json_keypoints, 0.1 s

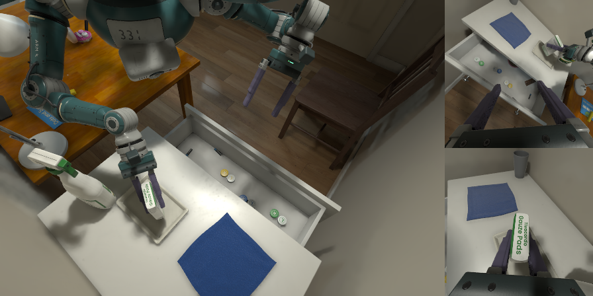R 475 -1 87, 70 21 -68, 29 -96 0, 26. L 277 298 216, 42 -43 -80, -11 -90 42, 80. Camera 661 144 668, -51 7 -86, 10 99 2
{"right": {"points": [391.2, -26.2, 168.6, 468.3, 21.2, 86.5, 481.6, -22.4, 86.6]}, "left": {"points": [225.9, 349.3, 312.5, 271.1, 253.2, 237.4, 282.2, 343.2, 195.4]}}

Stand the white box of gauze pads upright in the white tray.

{"right": {"points": [395.7, -31.5, 167.6, 474.5, 12.4, 85.5, 486.0, -30.1, 85.6]}, "left": {"points": [225.8, 349.4, 312.7, 271.0, 253.3, 237.6, 282.1, 343.4, 195.6]}}
